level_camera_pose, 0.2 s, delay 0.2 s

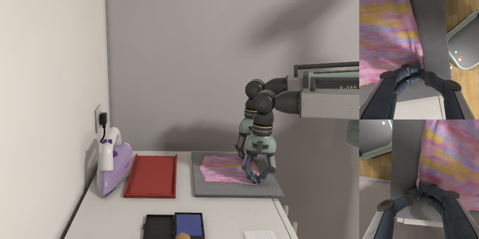R 248 514 1285, -3 100 -1, -97 -3 -22, 0, tips 0 -6 141, 12 6 143, -12 6 143. L 243 514 1112, -3 100 1, 96 3 -29, 0, tips 0 6 141, 12 -5 143, -12 -5 143. Camera 539, 0 28 96, 100 -1 0
R562628571497600499403497478000t500500500i500500500m500500500 L561628528497600501596503471000t500500500i500500500m500500500

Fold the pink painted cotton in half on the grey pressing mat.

R561629571t500508498i500494499m500495499 L560629528t500492498i500506499m500506499
